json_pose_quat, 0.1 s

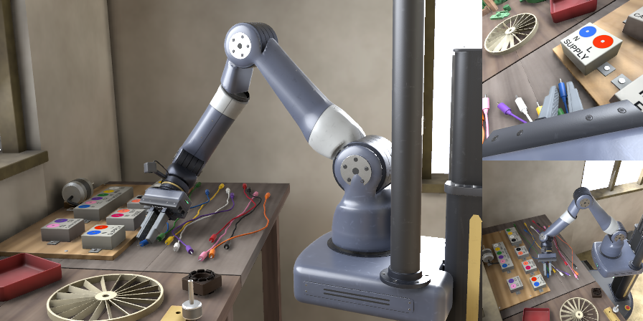R 525 152 18, 4 79 -62, 100 -6 -1, 18. Base. Camera -314 1203 458, 48 -86 -20, -88 -48 -4
{"arm": {"position": [0.525, 0.152, 0.018], "rotation": [0.303, -0.656, -0.615, -0.315], "gripper": 0.018}, "base": [0.000, 0.000, 0.000]}

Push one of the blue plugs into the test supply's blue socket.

{"arm": {"position": [0.525, 0.152, 0.015], "rotation": [0.306, -0.655, -0.614, -0.317], "gripper": 0.000}}
